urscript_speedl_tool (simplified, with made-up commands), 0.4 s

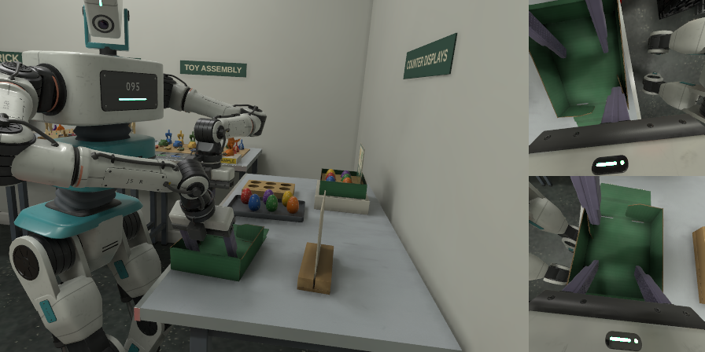R -98 402 813, 13 86 50, 97 0 -25, 85. L -132 375 929, 0 100 0, -98 0 22, 0. Base. Camera 1200, 1 24 97, 100 -5 0

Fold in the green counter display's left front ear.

right: speedl(in_tool([0.000, 0.000, 0.000, 0.00, 0.00, 0.00]), a=5)
right: rq_move(84)
left: speedl(in_tool([-0.117, -0.087, -0.085, 0.00, 0.05, 0.00]), a=5)
left: rq_move(175)
set_base([0.000, 0.000, 0.000])
